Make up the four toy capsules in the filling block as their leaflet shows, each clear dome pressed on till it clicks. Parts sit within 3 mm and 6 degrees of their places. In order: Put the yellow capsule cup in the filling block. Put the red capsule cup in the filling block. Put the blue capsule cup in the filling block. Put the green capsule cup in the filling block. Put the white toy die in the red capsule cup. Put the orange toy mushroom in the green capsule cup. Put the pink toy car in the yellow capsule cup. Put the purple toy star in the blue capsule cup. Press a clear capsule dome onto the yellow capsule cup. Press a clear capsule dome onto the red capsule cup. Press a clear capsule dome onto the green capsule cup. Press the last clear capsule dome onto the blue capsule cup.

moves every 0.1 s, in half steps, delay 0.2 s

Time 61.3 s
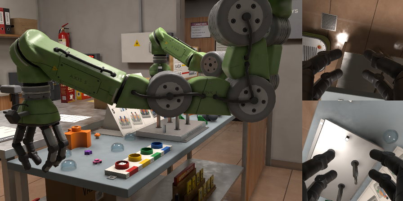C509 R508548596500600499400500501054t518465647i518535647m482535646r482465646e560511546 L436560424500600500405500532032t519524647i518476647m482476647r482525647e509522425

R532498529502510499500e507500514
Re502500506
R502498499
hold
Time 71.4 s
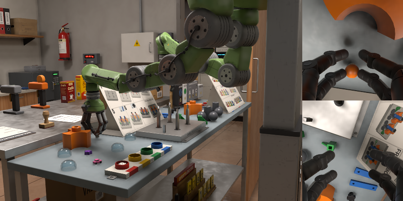C509 R514548673500600500401500514054t518465647i518535647m482535646r482465646e559511616 L433585592501600500405501532015t519516645i518486645m482483647r482516646e490522539

R533498517 L502460496
R540498521 L506436494
R538498518 L508422487
R526498509 L516418470
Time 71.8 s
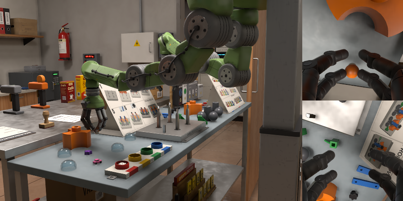C509 R518548676500600500401500513054t518465647i518535647m482535646r482465646e561511617 L433580592501600500405501532015t519516645i518486645m482483647r482516646e490521539

L527426451
R501498497 L537444432
L546464421
L550482413
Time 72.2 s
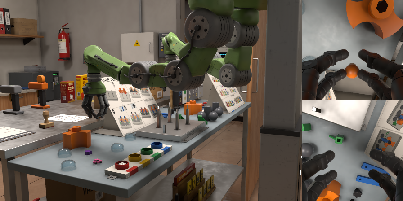C509 R522548678500600500401500513054t518465647i518535647m482535646r482465646e563511617 L437564585500600501405500532014t519516645i518486645m482483647r482516646e493519535

L552492412
L550498416
L547500418
L540502427
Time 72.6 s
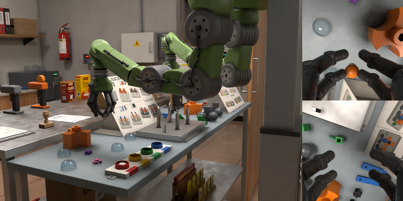C509 R522548678500600500401500514054t518465647i518535647m482535646r482465646e563511618 L448560567500600501405499532014t519516645i518486645m482483647r482516646e504522523

L534502439
L522502464
hold
L502500496
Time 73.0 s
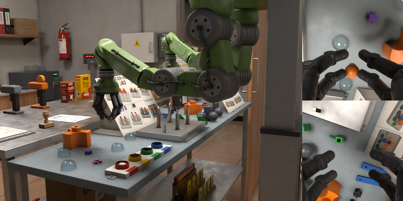C509 R522548678500600500401500514054t518465647i518535647m482535646r482465646e563511618 L455560554500600501405500532014t519516645i518486645m482483647r482516646e514524512

hold
hold
hold
B499500500
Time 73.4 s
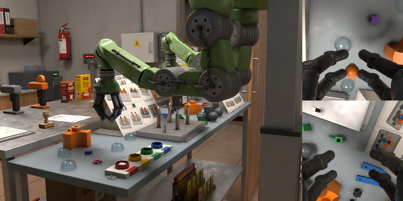C509 R522548678500600500401500514054t518465647i518535647m482535646r482465646e563511618 L456560553501600500405501532014t519516645i518486645m482483647r482516646e515523511

B493505500
B481513499
L503498493 B467521499
B457527499
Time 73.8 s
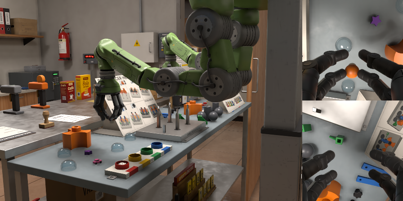C509 R523549677500600499401500514054t518465647i518535647m482535646r482465646e563511617 L456561552501600499405501532014t519516645i518486645m482483647r482516646e516523510

B454530499
B456529498
B463524498
B474517499
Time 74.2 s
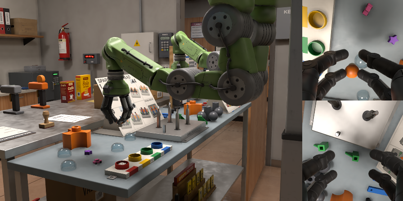C509 R535547657500600500401500514054t518465647i518535647m482535646r482465646e574511599 L468560532500600500405500532014t519516645i518486645m482483647r482516646e526523493

B488508500
hold
hold
hold
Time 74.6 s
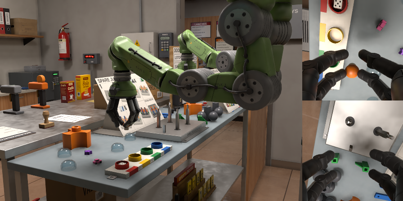C509 R541547647500600500401500514054t518465647i518535647m482535646r482465646e580511588 L473560522500600501405500533014t519516645i518486645m482483647r482516646e531523481

hold
hold
hold
hold
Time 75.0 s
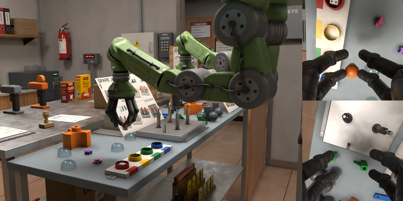C509 R540548649500600500401500514054t518465647i518535647m482535646r482465646e580511588 L472560525501600500405501533014t519516645i518486645m482483647r482516646e531523482

hold
hold
hold
hold
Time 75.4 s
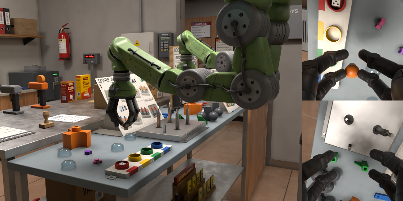C509 R540548649500600500401500514054t518465647i518535647m482535646r482465646e580511588 L472560524501600500405501533014t519516645i518486645m482483647r482516646e531523481

hold
hold
hold
hold
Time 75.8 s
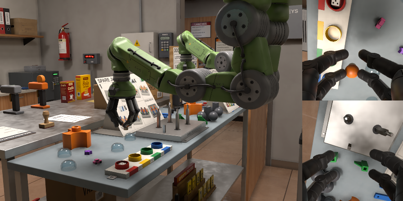C509 R540548649500600500401500514054t518465647i518535647m482535646r482465646e580511588 L473560524501600500405501533014t519516645i518486645m482483647r482516646e532523481

L527506501
L554516502
L573530501
L576540502
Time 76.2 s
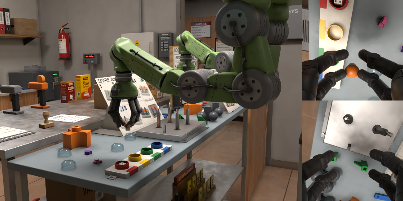C509 R540548649500600500401500514054t518465647i518535647m482535646r482465646e580511588 L476561524501600500405501533014t519516645i518486645m482483647r482516646e533524481

L556550501
L532552500
L513536498
hold
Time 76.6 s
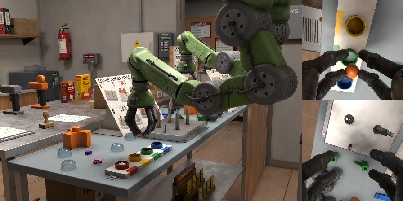C509 R540548649500600500401500514054t518465647i518535647m482535646r482465646e580511588 L489570525500600500405500533014t519516645i518486645m482483647r482516646e543532476

hold
hold
hold
hold
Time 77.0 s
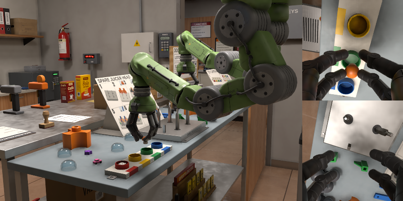C509 R540548649500600500401500514054t518465647i518535647m482535646r482465646e580511588 L490574525501600500405501533014t519516645i518486645m482483647r482516646e544535475

hold
L502516499
L503534501501500502500e507516496
L504536499
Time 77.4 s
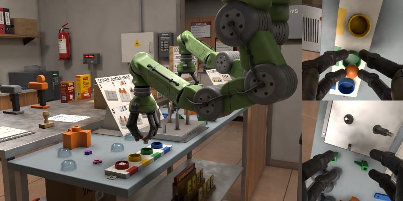C509 R540548649500600500401500514054t518465647i518535647m482535646r482465646e580511588 L490574525501600500405501533014t519516645i518486645m482483647r482516646e544535475

L504528499
L503522498
L501518497
hold
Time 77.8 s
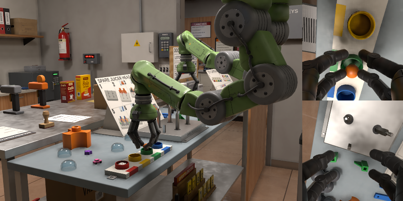C509 R540548649500600500401500514054t518465647i518535647m482535646r482465646e580511588 L491581525500600500406500533014t519516645i518486645m482483647r482516646e545539474

hold
Lt500501500i500499500m500502499r500498499
Lt500503501i500496501m500499500r500501500
Lt500504501i500495501m500498500r500503500
L502500499i500495501m500498500r500504500
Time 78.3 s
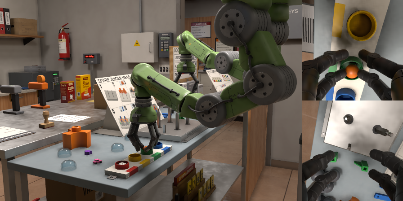C509 R540548649500600500401500514054t518465647i518535647m482535646r482465646e580511588 L491583525500600500405500533015t519516645i518486645m482483647r482516646e546540474

Lr500503500
hold
hold
hold
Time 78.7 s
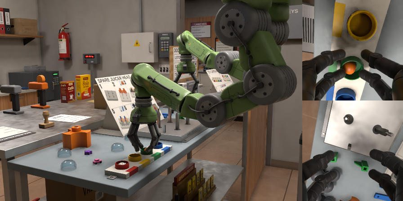C509 R540548649500600500401500514054t518465647i518535647m482535646r482465646e580511588 L491583525500600500405500533023t519520646i518481646m482481647r482519646e546540474

L502498492
L500498486
L496498483
L494500485
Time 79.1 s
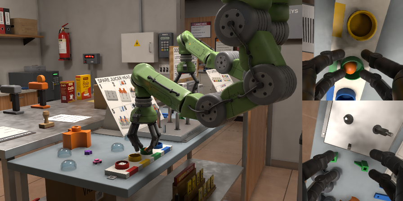C509 R540548649500600500401500514054t518465647i518535647m482535646r482465646e580511588 L491583525500600500405500533024t519520646i518480647m482481646r482520646e546540474

L493500490
L494500499
L495500503
L497500502
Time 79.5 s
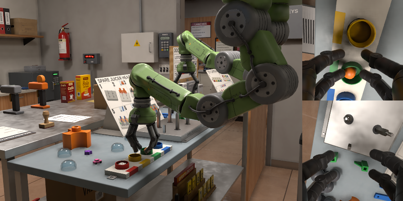C509 R540548649500600500401500514054t518465647i518535647m482535646r482465646e580511588 L489583522500600500405500533024t519520646i518480647m482480646r482520646e546540473

L498500501
L497500502
L497500502
L497500502
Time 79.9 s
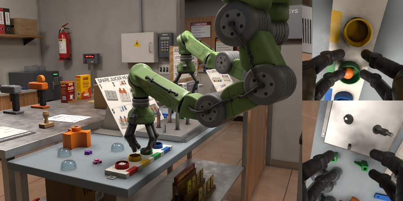C509 R540548649500600500401500514054t518465647i518535647m482535646r482465646e580511588 L488583523500600500405500533024t519520646i518480647m482480646r482520646e545540474

hold
hold
hold
L502490499500514500500
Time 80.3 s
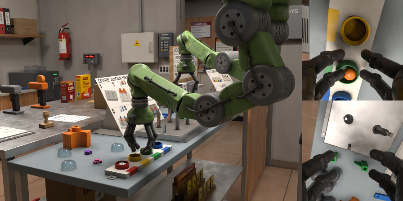C509 R540548649500600500401500514054t518465647i518535647m482535646r482465646e580511588 L488583524500600500405500533024t519520646i518480647m482480646r482520646e544540475

L504486502500532500500t500503500i500497500m500497500r500503500
L508490504500546500500t500506500i500494500m500494500r500506500
L510496508500554500500
L513500508500558500500
